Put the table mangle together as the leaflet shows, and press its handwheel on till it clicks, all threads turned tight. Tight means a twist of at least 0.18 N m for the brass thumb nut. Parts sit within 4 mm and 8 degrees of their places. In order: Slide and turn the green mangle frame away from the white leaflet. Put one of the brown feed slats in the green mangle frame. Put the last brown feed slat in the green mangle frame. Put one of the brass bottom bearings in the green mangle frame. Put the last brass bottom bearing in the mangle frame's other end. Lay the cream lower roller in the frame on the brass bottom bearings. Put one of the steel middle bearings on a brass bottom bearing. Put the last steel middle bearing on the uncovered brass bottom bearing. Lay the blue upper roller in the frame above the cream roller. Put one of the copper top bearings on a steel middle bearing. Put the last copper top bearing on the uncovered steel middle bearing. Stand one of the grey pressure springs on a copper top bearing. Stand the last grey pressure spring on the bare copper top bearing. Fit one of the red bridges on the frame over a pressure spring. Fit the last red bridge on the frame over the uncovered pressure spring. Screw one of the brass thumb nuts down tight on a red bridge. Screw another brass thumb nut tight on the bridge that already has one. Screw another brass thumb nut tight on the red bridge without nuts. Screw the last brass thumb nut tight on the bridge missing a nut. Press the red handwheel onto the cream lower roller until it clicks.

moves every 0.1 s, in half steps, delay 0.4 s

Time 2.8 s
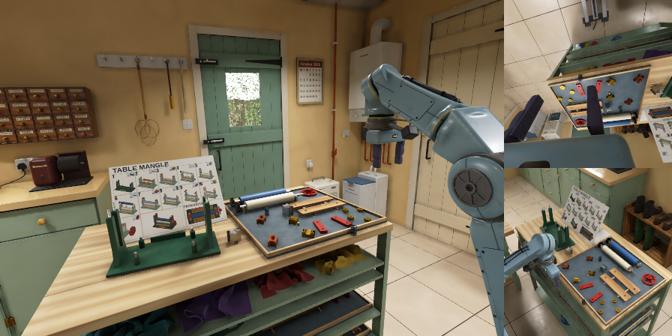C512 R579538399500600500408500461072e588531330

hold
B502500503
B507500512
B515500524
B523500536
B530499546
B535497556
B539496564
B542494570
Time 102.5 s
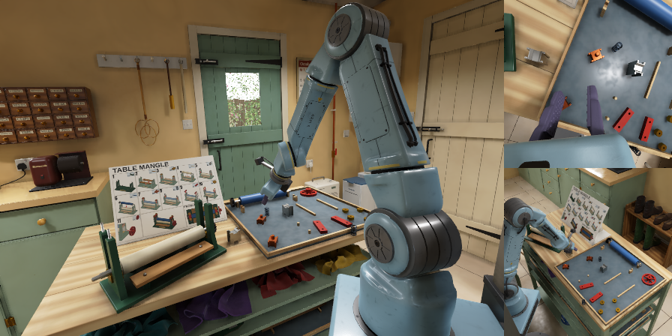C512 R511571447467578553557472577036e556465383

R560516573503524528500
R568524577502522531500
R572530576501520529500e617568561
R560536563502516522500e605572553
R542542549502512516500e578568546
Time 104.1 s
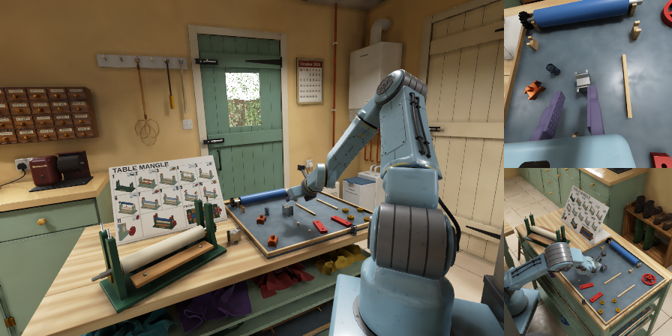C512 R537586480459561567585500552036e598492412

R489550521
R490546517
R493530512
R495514505
R496504499
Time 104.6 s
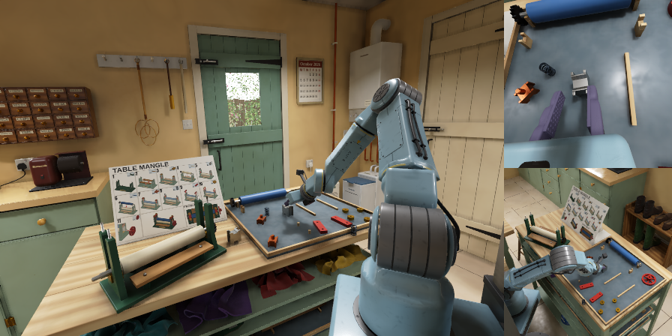C512 R536595484459561567585500552036e598500419

hold
hold
R500500500500500500464
hold
hold
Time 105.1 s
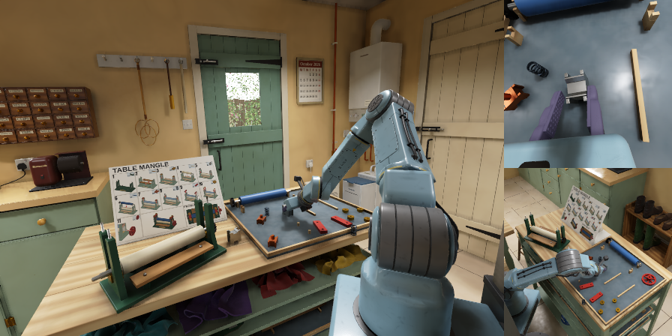C512 R534599485459561567585500552036e597503422

hold
hold
hold
hold
hold
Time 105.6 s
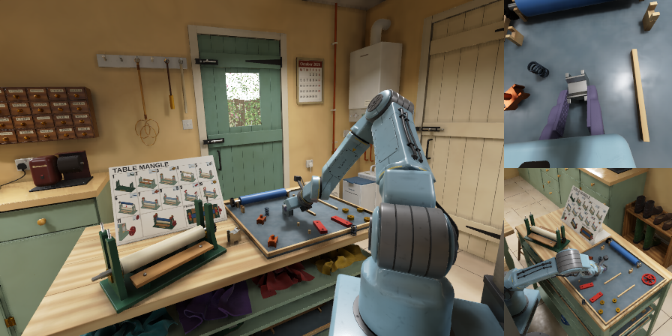C512 R534599485459561567585500552027e597503422

R499490498
R495478497
R480466487500498500500
R464458474
R444452461500496500500
R432452454500496500500
R425452449500494500500
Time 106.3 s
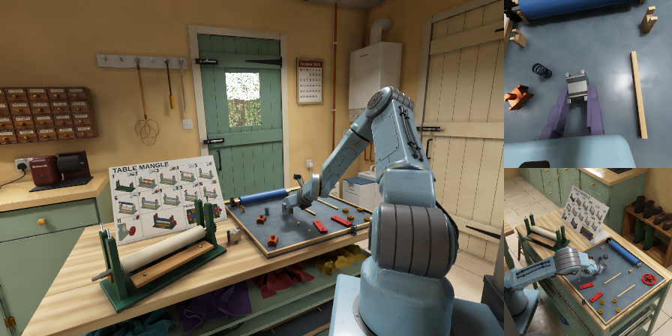C512 R532594483458562567585500553027e595500420

R424452445500494500500e436450467
R424452445500494500500e435450463
R422452446500492500500e438454460
R422450446501492502500e442458459
R424452447501492502500e445460456
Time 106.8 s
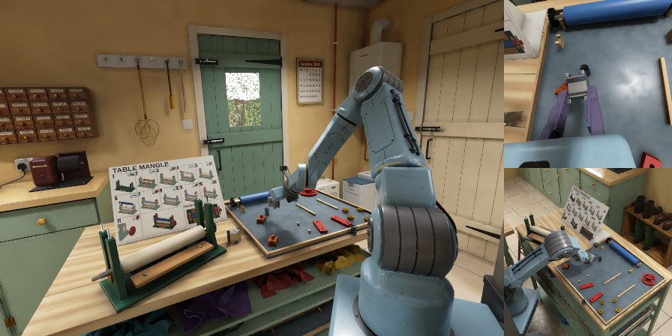C512 R513581469456562565582500557027e580486413

R424452447498492501500e446464452
R422452446498492501500e447466448
R422450446500490500500
R422452446502490501500
R424452447501492502500
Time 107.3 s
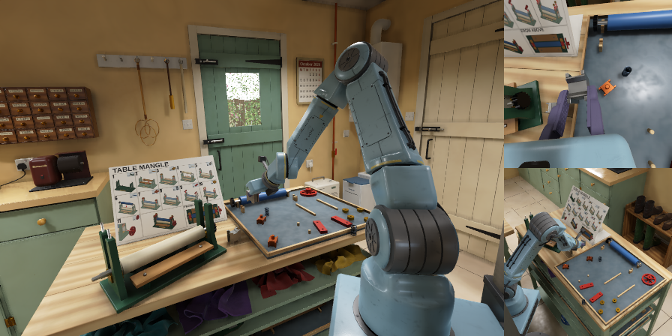C512 R491568455451562561578500563027e564474401

R424452445500494500500
R424452447500494500500
R429458450501494502500
R444470461501496502500
R459486471
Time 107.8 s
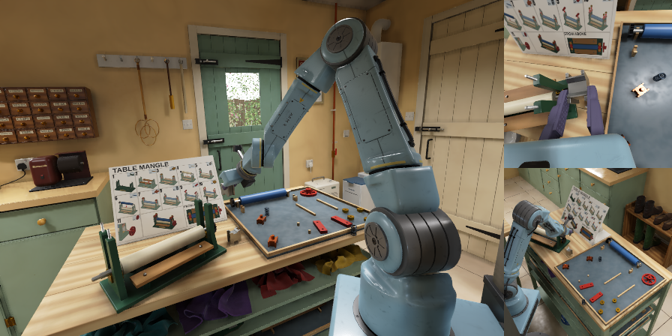C512 R472556441446562557573500568027e550467385

R472508480502498499500
R480524489
R490530494501498502500
R497526497
R502514499
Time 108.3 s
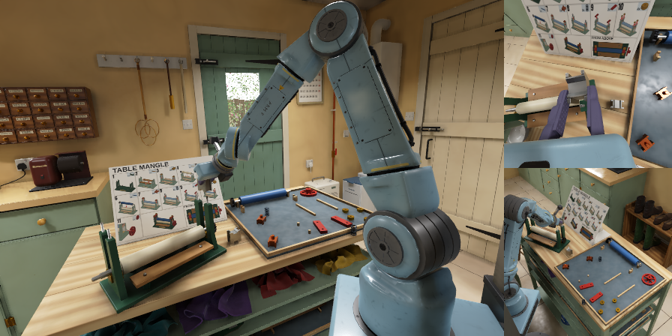C512 R458552431444561556571500571027e542465378

hold
R500498500
hold
hold
hold
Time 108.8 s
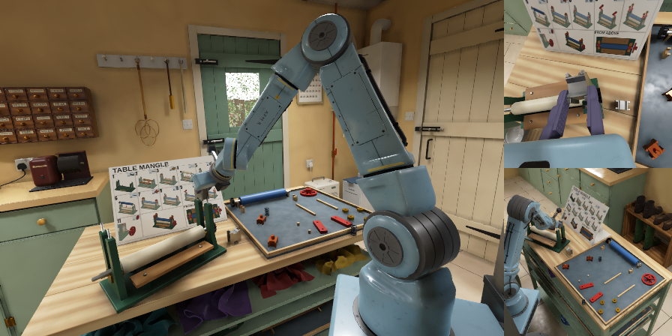C512 R457556430443561555570500571027e540468383

R500500500
R500504500
R500508500502500499500
R500510500
R500510500
R500510500
R500508500
R500508500
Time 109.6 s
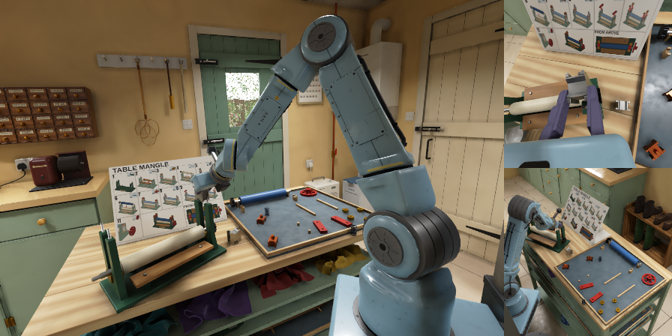C512 R457558431444561556570500571027e540468385

hold
R500502500
hold
hold
hold
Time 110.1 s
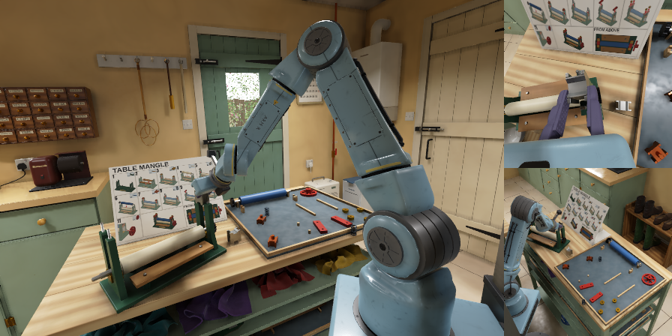C512 R457560431444561556570500571027e539470387

R500506500
R500518500
R500536500
R502552499
R502564499
R499566498
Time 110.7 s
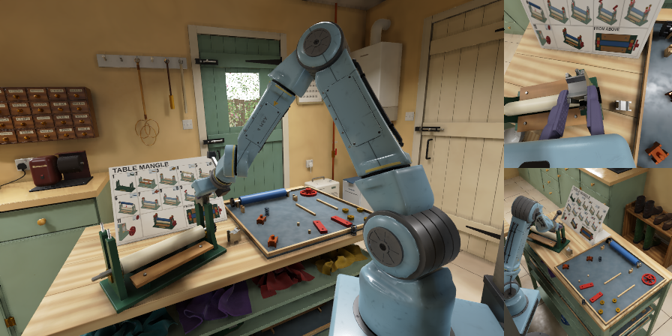C512 R457563431444561556570500571027e538471389

R499556498
R499544498
R502530499
R500518500
hold
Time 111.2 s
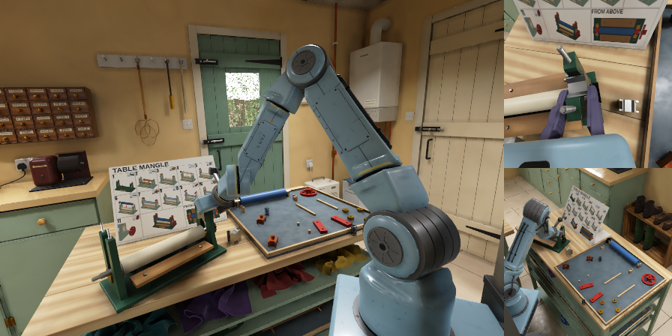C512 R457577431444561556570500571027e532481401

hold
hold
R500500500500500500510
R500500500500500500508
hold
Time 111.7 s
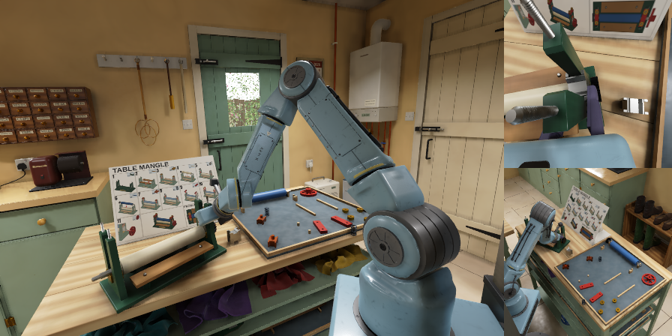C512 R457583430444561556570500571027e531484405

hold
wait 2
R505490497
R513478493
R523458484
R526442475
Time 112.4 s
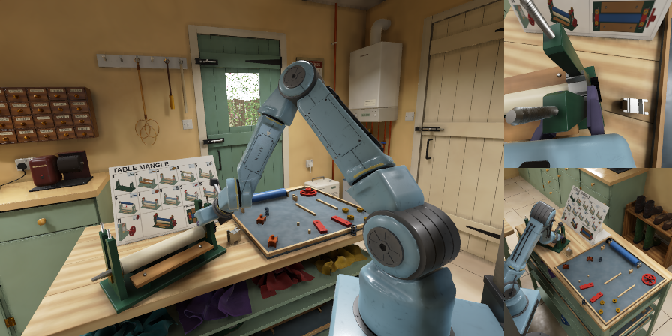C512 R457583431444561556570500571035e531484405

R529432470
R528434472
R516434483
R504432493
R502418499
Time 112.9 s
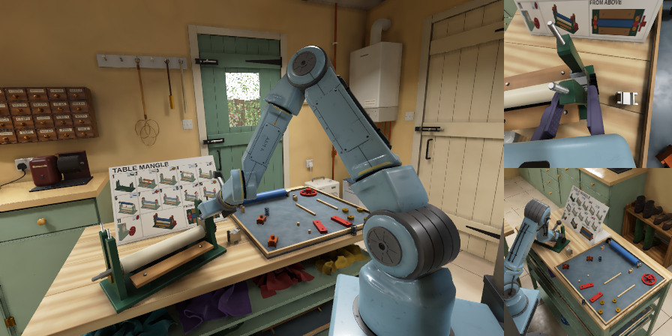C512 R463571425443561556570500571035e538473393

R501406502
R500406500
R498420501
R501442502
R500464500
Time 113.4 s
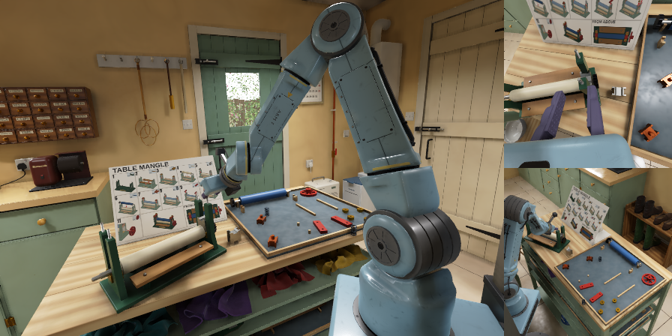C512 R465552423444561556570500571035e547461371

R498484501
hold
hold
hold
R501500502
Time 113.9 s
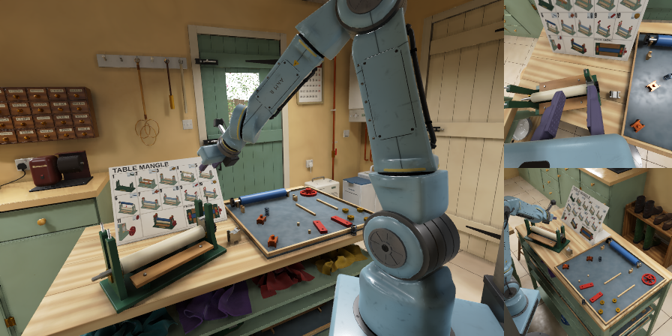C512 R465536423443561556570500571035e550458358

R497494505502498501500
R489480513503496503500
R480464520505492505500
R476450527509488504500
R472434536512484505500
R469418541515482509500
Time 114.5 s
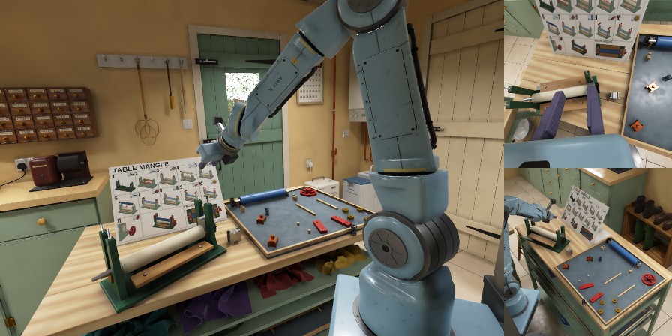C512 R464534424443560556569499572035e550458359

R472406544519480508500
R476394543522478507500
R481382544526476506500e498500501
R486376543531476507500e498500501
R493374535534476505500e498500501
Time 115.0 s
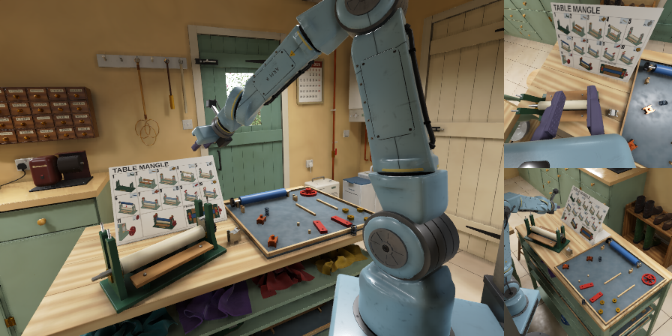C512 R457517433432550553559495580035e551458360

R501376529536478503500e499500502
R506378523535478501500e501500502
R510390516533480500500e499502502
R515400511533484500500e501500502
R516414504531486500500e502500499
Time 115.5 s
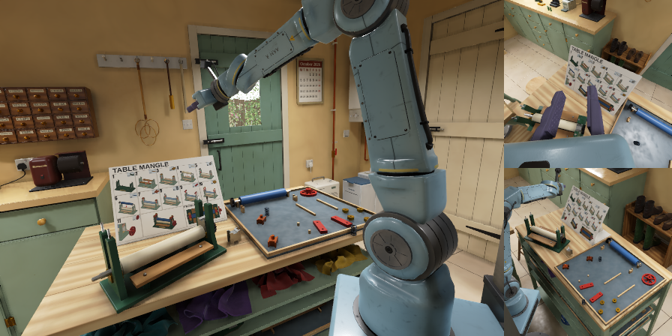C512 R454481444418531547539470587035e550458360

R515426500527488499500
R512444499520490499500
R510462499514494498500
R506480500
R502492499
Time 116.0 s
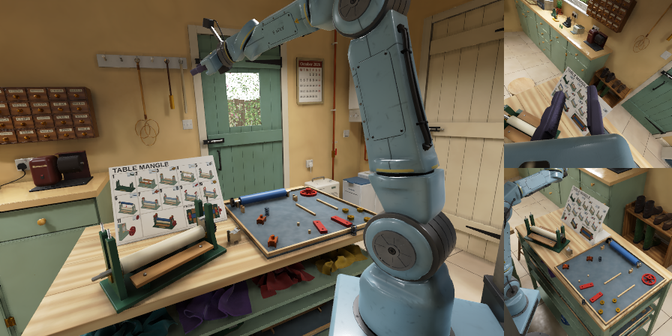C512 R457457447411520542526447581035e550459360

hold
R500500500
hold
hold
R499510502501498498500
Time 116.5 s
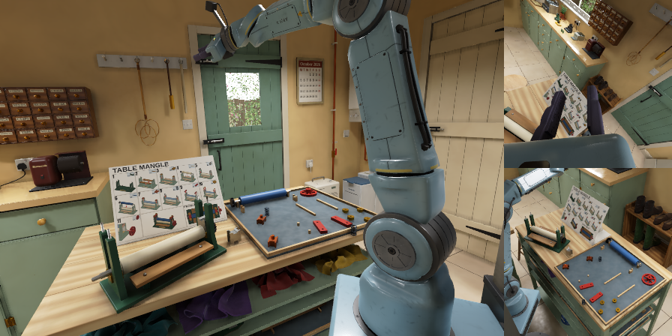C512 R459450446410517540523440577035e551459361

R496530509498496494500
R493558520495496487500
R489590528493492481500e474510525
R490618532493488475500e465514532
R492642531490486470500e463516541
R499662529485482467500e459522548
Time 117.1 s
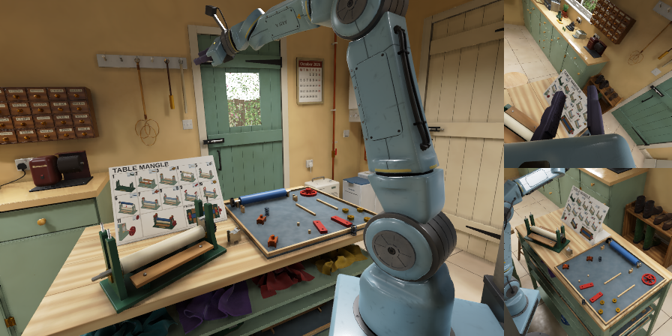C512 R458459449410524537516440579035e549459363

R507674521483480465500e453526549
R515684511480478464500e449532550
R523682500477476467500e447536551
R533674493475476469500e447540551
R541668483474476472500e444544548
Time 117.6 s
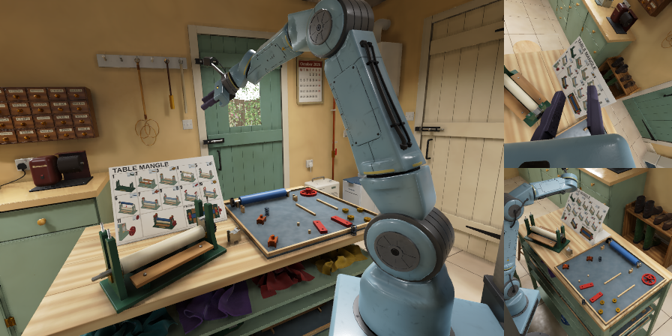C512 R457497456416550521490448585035e538464374

R543646476475478475500e449544542
R544628472476480477500e452544537
R544610470477484481500e457542532
R540592471478488485500e461538527
R535570474481490490500e468532521
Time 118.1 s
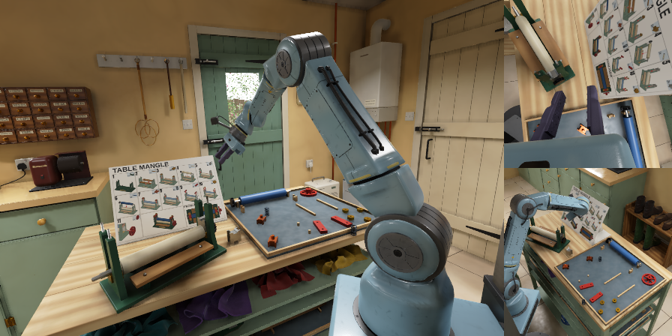C512 R467543453433573489459475588035e524475387

R526550481486494493500e475524515
R519532487490496494500e484518510
R509516494
R503506497
hold
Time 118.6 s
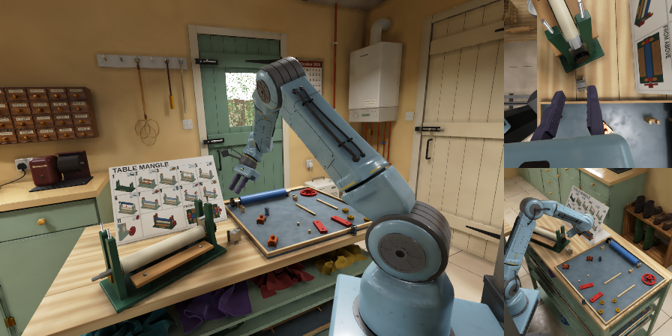C512 R477567446444576467447498585035e514485394

hold
R503500505
R510504508
R515530509
R512558507499500498500
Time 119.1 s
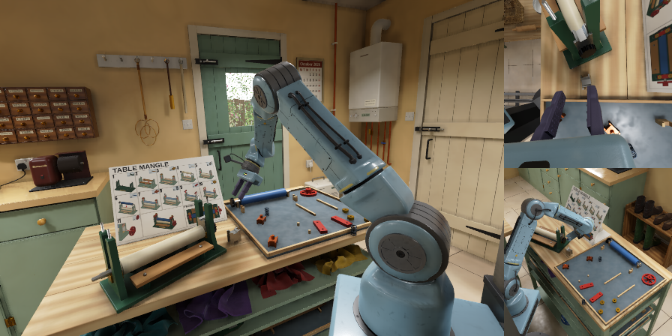C512 R478568445445576466447500585035e514486394

R499576502
R488578493
R487558491
R492536494500498500500
R495516497
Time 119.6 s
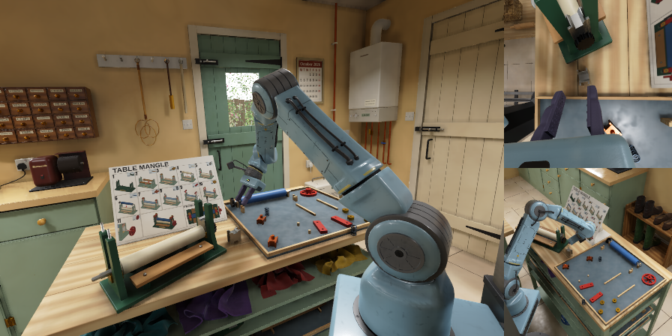C512 R480579447446577466447500585035e512491399

R498504499
hold
hold
hold
R499510496500502500500
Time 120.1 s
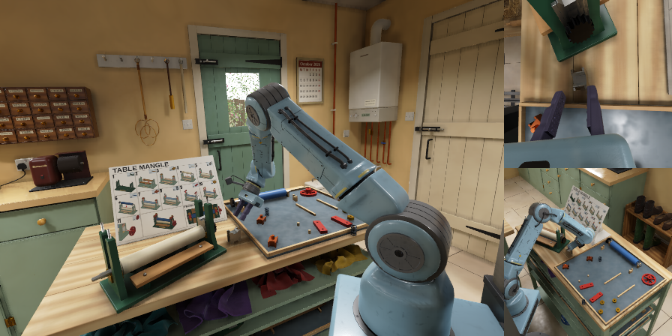C512 R478588446446577465446500584035e508496402

R496524493
R491544490
R489554488
R489546488500502500500
R492530492
R497514495
R501506498
